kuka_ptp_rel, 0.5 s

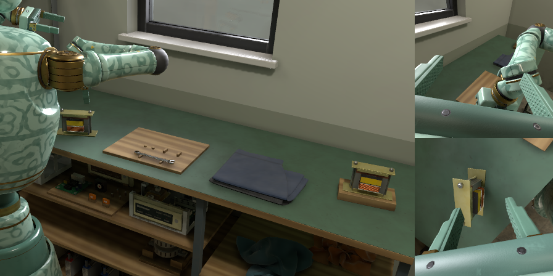R joints 94 38 -91 129 -143 101 120, 419 -98 211, 33 11 -94, -80 -50 -34, 60. L joints 113 50 -87 136 61 -27 -127, 399 -11 472, 38 -91 -18, -92 -35 -15, 110. Torso joints 341. Base. Camera -1065 -927 815, 89 20 -42, 25 -97 7

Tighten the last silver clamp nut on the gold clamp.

R: PTP_REL {A1 0.74, A2 1.78, A3 -0.06, A4 3.56, A5 -0.96, A6 -0.57, A7 -1.35}
